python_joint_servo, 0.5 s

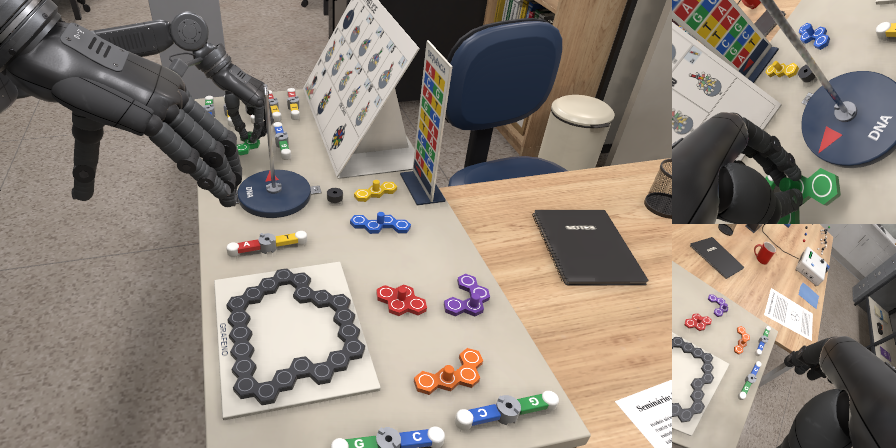R joints 129 19 -69 96 -94 109 -105, 436 -26 384, 0 0 -100, 100 0 0, 96, tips 15 -12 123, 21 106 124, 4 106 125, -13 107 122, -28 104 102. L joints 70 84 -57 75 105 -62 -34, 489 571 82, 0 0 -100, -94 34 0, 7, tips 15 -35 125, 24 -55 126, 6 -58 126, -10 -41 63, -21 -40 57. Torso joints 200. Base. Camera 537 -414 647, 10 76 -64, 99 -13 0
right.servo_j([2.258, 0.339, -1.208, 1.672, -1.632, 1.907, -1.836])
right.gripper.move(0.096)
right.move_thumb(0.015, -0.012, 0.123)
right.move_index(0.021, 0.106, 0.124)
right.move_middle(0.004, 0.106, 0.125)
right.move_ring(-0.013, 0.107, 0.122)
right.move_little(-0.028, 0.104, 0.102)
left.servo_j([1.220, 1.464, -0.999, 1.310, 1.841, -1.083, -0.594])
left.gripper.move(0.007)
left.move_thumb(0.015, -0.035, 0.125)
left.move_index(0.024, -0.055, 0.126)
left.move_middle(0.006, -0.058, 0.126)
left.move_ring(-0.010, -0.041, 0.063)
left.move_little(-0.021, -0.040, 0.057)
torso.move(0.200)
base.move(0.000, 0.000, 0.000)

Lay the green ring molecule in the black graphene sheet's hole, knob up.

right.servo_j([2.258, 0.340, -1.207, 1.674, -1.631, 1.907, -1.835])
left.servo_j([1.188, 1.545, -1.007, 1.478, 1.847, -1.031, -0.505])
left.gripper.move(0.000)
left.move_thumb(0.015, -0.039, 0.124)
left.move_index(0.023, -0.054, 0.125)
left.move_middle(0.006, -0.055, 0.125)
left.move_ring(-0.010, -0.041, 0.064)
left.move_little(-0.021, -0.040, 0.058)
